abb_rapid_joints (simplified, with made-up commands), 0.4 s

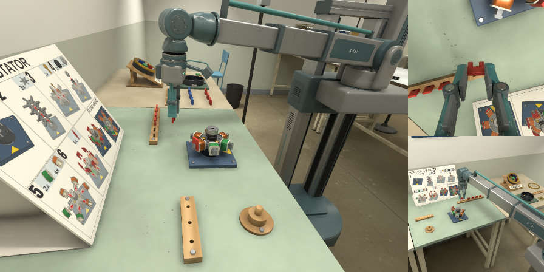R joints 75 94 177 177 0 -94 31, 263 -783 958, 0 0 -100, 96 -27 0, 23. Torso joints 636. Camera 885 -799 1204, -87 16 -47, 14 99 7
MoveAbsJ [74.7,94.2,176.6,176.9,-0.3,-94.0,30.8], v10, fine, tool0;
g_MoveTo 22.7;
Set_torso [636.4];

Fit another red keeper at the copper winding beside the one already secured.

MoveAbsJ [70.0,93.9,157.6,157.9,-0.2,-93.7,50.2], v200, fine, tool0;
g_MoveTo 0.0;
